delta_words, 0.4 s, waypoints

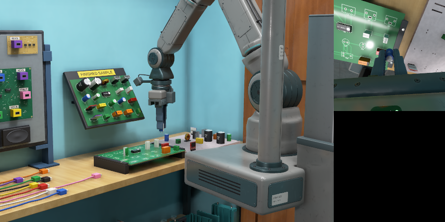R -17 314 1725, 1 100 0, 37 0 93, 14. Base. Camera 407, 0 15 99, 100 0 0

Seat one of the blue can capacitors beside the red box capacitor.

R left 21 down 25 near 59 cw 17 close 14 B500500500
